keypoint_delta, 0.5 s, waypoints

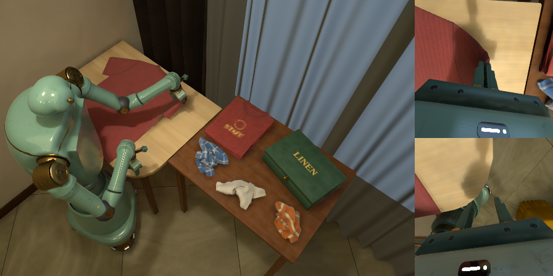R -352 1530 776, -1 100 0, 75 1 -66, 46. L -122 1518 1228, 21 96 16, 60 0 -80, 4. Base. Camera 1615, 1 84 54, 100 -2 0

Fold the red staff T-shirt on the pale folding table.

R500500500 L498485501496499505502499498 B500500500
